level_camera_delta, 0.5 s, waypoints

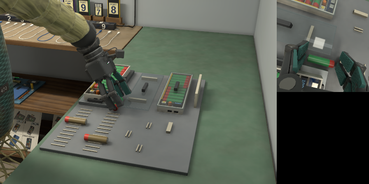R -53 499 964, 48 87 -12, -24 0 -97, 75. Camera 541, 1 44 90, 100 -1 0

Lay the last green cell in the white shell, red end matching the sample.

R499491501500503500479
